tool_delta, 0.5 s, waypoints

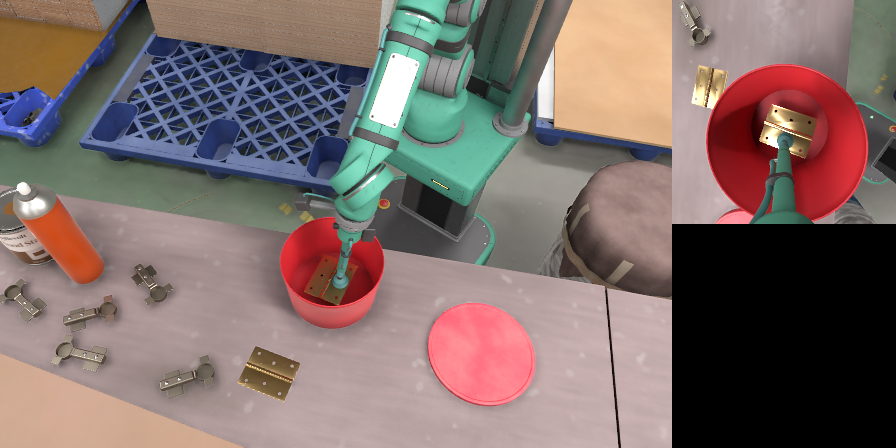R 12 950 502, -11 99 -10, -4 9 99, 0. Camera 1868, 1 82 57, 100 -1 0

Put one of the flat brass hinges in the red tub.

R496503536499500501500
